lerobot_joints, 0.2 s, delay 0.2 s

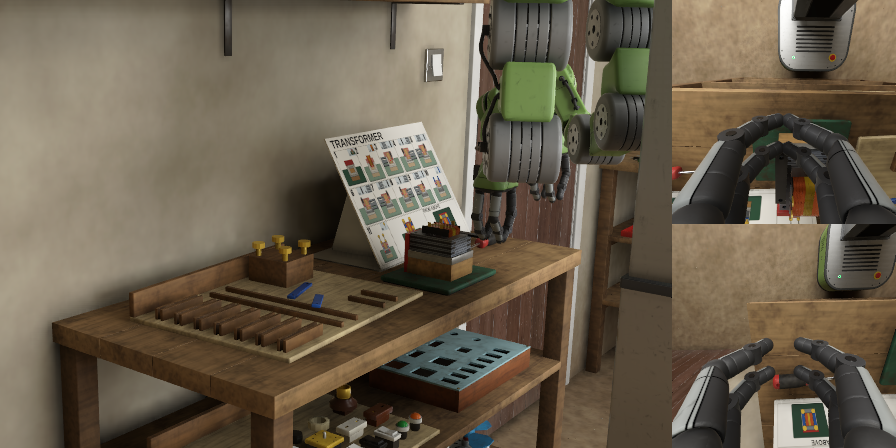R joints 51 -22 82 53 61 -149 -79, 332 -504 135, 0 0 -100, 0 100 0, 22, tips 18 -19 147, 18 19 147, -18 19 147, -18 -19 146. L joints -60 -8 79 33 47 -130 16, 310 -192 102, 0 1 -100, 1 100 1, 0, tips 19 5 147, 18 -7 147, -18 -7 147, -18 5 147. Torso joints 773. Base. Camera -513 1476 536, 57 -79 -22, -81 -59 2
{"right_j1.pos": 50.5, "right_j2.pos": -22.2, "right_j3.pos": 82.2, "right_j4.pos": 53.2, "right_j5.pos": 60.8, "right_j6.pos": -149.0, "right_j7.pos": -79.5, "right_grip.pos": 18, "right_thumb_x.pos": 18.3, "right_thumb_y.pos": -19.1, "right_thumb_z.pos": 146.7, "right_index_x.pos": 18.4, "right_index_y.pos": 19.2, "right_index_z.pos": 146.5, "right_middle_x.pos": -18.4, "right_middle_y.pos": 19.0, "right_middle_z.pos": 146.9, "right_ring_x.pos": -18.4, "right_ring_y.pos": -18.8, "right_ring_z.pos": 146.4, "left_j1.pos": -59.6, "left_j2.pos": -8.5, "left_j3.pos": 78.7, "left_j4.pos": 33.0, "left_j5.pos": 46.7, "left_j6.pos": -129.8, "left_j7.pos": 15.7, "left_grip.pos": 0, "left_thumb_x.pos": 18.7, "left_thumb_y.pos": 4.9, "left_thumb_z.pos": 146.8, "left_index_x.pos": 18.4, "left_index_y.pos": -7.4, "left_index_z.pos": 147.0, "left_middle_x.pos": -18.4, "left_middle_y.pos": -6.8, "left_middle_z.pos": 147.0, "left_ring_x.pos": -18.4, "left_ring_y.pos": 5.4, "left_ring_z.pos": 146.9, "t1.pos": 772.8, "forward.pos": 0.0, "left.pos": 0.0, "turn_left.pos": 0.0}

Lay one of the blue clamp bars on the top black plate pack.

{"right_j1.pos": 50.5, "right_j2.pos": -22.2, "right_j3.pos": 82.2, "right_j4.pos": 53.2, "right_j5.pos": 60.9, "right_j6.pos": -149.0, "right_j7.pos": -79.5, "right_grip.pos": 18, "right_thumb_x.pos": 18.3, "right_thumb_y.pos": -19.9, "right_thumb_z.pos": 146.3, "right_index_x.pos": 18.4, "right_index_y.pos": 19.5, "right_index_z.pos": 146.6, "right_middle_x.pos": -18.4, "right_middle_y.pos": 19.1, "right_middle_z.pos": 146.6, "right_ring_x.pos": -18.4, "right_ring_y.pos": -18.9, "right_ring_z.pos": 147.0, "left_j1.pos": -58.4, "left_j2.pos": -6.8, "left_j3.pos": 77.5, "left_j4.pos": 32.5, "left_j5.pos": 46.4, "left_j6.pos": -129.5, "left_j7.pos": 14.3, "left_grip.pos": 0, "left_thumb_x.pos": 18.7, "left_thumb_y.pos": 1.9, "left_thumb_z.pos": 144.8, "left_index_x.pos": 18.4, "left_index_y.pos": -1.8, "left_index_z.pos": 144.8, "left_middle_x.pos": -18.4, "left_middle_y.pos": -1.2, "left_middle_z.pos": 144.8, "left_ring_x.pos": -18.4, "left_ring_y.pos": -0.2, "left_ring_z.pos": 144.3, "t1.pos": 772.8, "forward.pos": 0.0, "left.pos": -0.2, "turn_left.pos": 0.0}
